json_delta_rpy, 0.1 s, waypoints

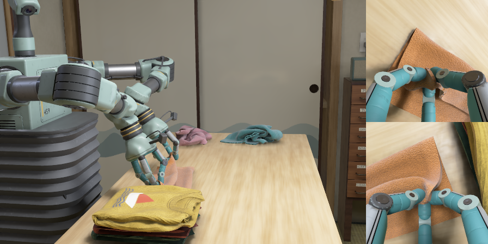R 467 -122 870, 41 0 -91, -68 -67 -30, 4, tips 0 -11 144, 6 6 142, -11 2 143. L 465 109 876, 53 0 -85, 81 -31 50, 4, tips 0 11 143, 8 -5 143, -9 -2 142. Base. Camera 779 -1281 1290, -19 96 -20, 98 19 -3

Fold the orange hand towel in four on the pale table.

{"right": {"position": {"x": -1.8, "y": 0.1, "z": -1.7}, "rotation": {"roll": 0.1, "pitch": 0.2, "yaw": 0.2}, "grip": 0.05, "thumb": {"thumb_x": 0.0, "thumb_y": 17.3, "thumb_z": -10.6}, "index": {"index_x": -19.0, "index_y": -13.5, "index_z": -15.6}, "middle": {"middle_x": 23.4, "middle_y": -9.3, "middle_z": -15.9}}, "left": {"position": {"x": -6.3, "y": 0.8, "z": -2.0}, "grip": 0.04, "thumb": {"thumb_x": 0.0, "thumb_y": -15.9, "thumb_z": -9.5}, "index": {"index_x": -20.4, "index_y": 11.7, "index_z": -15.6}, "middle": {"middle_x": 21.5, "middle_y": 9.1, "middle_z": -14.8}}, "base": {"forward": -0.1, "left": 0.8, "turn_left": 0.0}}
